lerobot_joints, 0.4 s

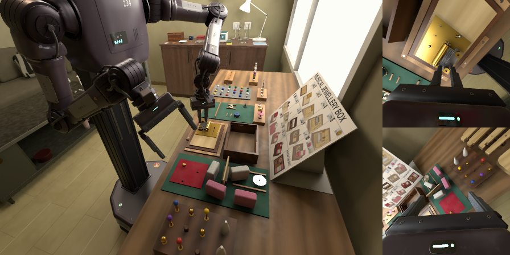R joints -16 5 -9 138 9 -88 28, 439 -182 230, 56 7 -82, -36 -88 -32, 110. L joints 78 46 -117 115 -60 -22 -75, 337 179 48, 0 0 -100, -77 -64 0, 20. Torso joints 782. Base. Camera 674 -489 550, -42 69 -59, 87 49 -5
{"right_j1.pos": -15.6, "right_j2.pos": 4.6, "right_j3.pos": -9.3, "right_j4.pos": 138.3, "right_j5.pos": 9.4, "right_j6.pos": -87.6, "right_j7.pos": 28.4, "right_grip.pos": 100, "left_j1.pos": 77.9, "left_j2.pos": 45.9, "left_j3.pos": -116.8, "left_j4.pos": 114.5, "left_j5.pos": -60.1, "left_j6.pos": -22.3, "left_j7.pos": -75.2, "left_grip.pos": 18, "t1.pos": 781.7, "forward.pos": 0.0, "left.pos": 0.0, "turn_left.pos": 0.0}

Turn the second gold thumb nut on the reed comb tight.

{"right_j1.pos": -15.5, "right_j2.pos": 4.6, "right_j3.pos": -9.4, "right_j4.pos": 138.4, "right_j5.pos": 9.4, "right_j6.pos": -87.8, "right_j7.pos": 28.5, "right_grip.pos": 100, "left_j1.pos": 72.9, "left_j2.pos": 47.7, "left_j3.pos": -110.4, "left_j4.pos": 114.1, "left_j5.pos": -63.5, "left_j6.pos": -23.7, "left_j7.pos": -26.8, "left_grip.pos": 18, "t1.pos": 780.9, "forward.pos": -0.1, "left.pos": 0.0, "turn_left.pos": 0.0}
